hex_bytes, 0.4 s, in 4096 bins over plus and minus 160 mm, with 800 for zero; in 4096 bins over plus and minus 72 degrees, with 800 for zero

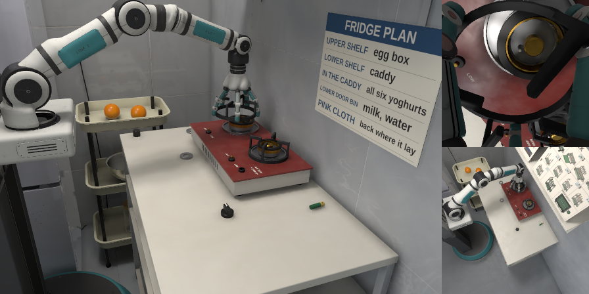R 67 468 1344, -1 100 -1, 61 0 -80, 158, tips 0 -88 147, 82 -26 147, 50 69 147, -52 71 147, -85 -27 147. Base. Camera 626, 1 42 91, 100 -2 0

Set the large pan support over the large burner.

99A7B7AB17F67FF7EC183800800800800800800800800800800800800800800800800800800
